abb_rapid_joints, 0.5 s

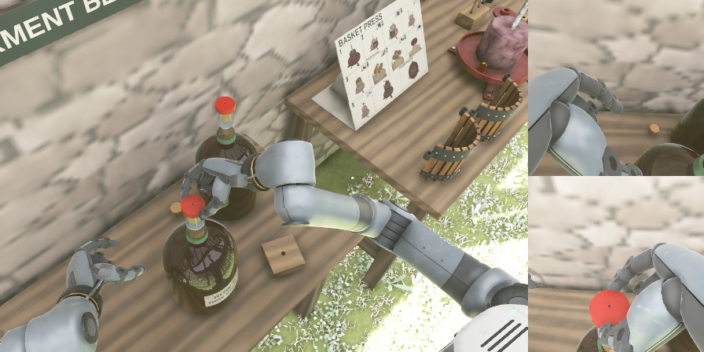R joints 69 13 -30 103 41 -96 84, 563 136 390, -4 59 -80, 100 -2 -6, 19, tips 16 26 122, 26 78 123, 6 45 63, -14 43 57. L joints 16 78 9 99 -86 66 -127, 562 297 339, 17 -70 -69, -93 -35 13, 41, tips 16 -7 124, 27 -85 125, 6 -44 75, -13 -40 67. Torso joints 517. Camera 159 298 1104, 45 -35 -82, -55 -83 5
T_ROB_R: MoveAbsJ [68.9,12.9,-30.0,102.7,40.5,-96.4,84.5], vmax, fine, tool0;
T_ROB_R: g_MoveTo 19.4;
T_ROB_R: Set_thumb [16.3,25.8,122.2];
T_ROB_R: Set_index [26.4,78.2,123.5];
T_ROB_R: Set_middle [5.6,45.2,63.5];
T_ROB_R: Set_ring [-13.6,43.1,56.6];
T_ROB_L: MoveAbsJ [15.6,78.2,9.3,99.0,-85.6,66.2,-127.5], vmax, fine, tool0;
T_ROB_L: g_MoveTo 40.7;
T_ROB_L: Set_thumb [16.5,-7.3,123.5];
T_ROB_L: Set_index [27.1,-85.2,125.0];
T_ROB_L: Set_middle [5.6,-43.8,74.8];
T_ROB_L: Set_ring [-13.1,-40.2,66.7];
Set_torso [516.7];

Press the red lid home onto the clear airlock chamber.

T_ROB_R: MoveAbsJ [69.5,12.6,-30.1,101.5,40.8,-96.9,84.3], vmax, fine, tool0;
T_ROB_R: g_MoveTo 3.9;
T_ROB_R: Set_thumb [23.8,72.3,97.2];
T_ROB_R: Set_index [21.4,22.6,95.6];
T_ROB_R: Set_middle [5.6,45.3,63.5];
T_ROB_R: Set_ring [-13.5,43.2,56.5];
T_ROB_L: MoveAbsJ [16.1,78.2,8.9,98.7,-85.6,66.3,-127.5], vmax, fine, tool0;
T_ROB_L: g_MoveTo 40.4;
T_ROB_L: Set_thumb [16.6,-7.2,123.5];
T_ROB_L: Set_index [26.6,-85.5,125.0];
T_ROB_L: Set_middle [5.6,-43.8,74.9];
T_ROB_L: Set_ring [-13.1,-40.2,66.8];
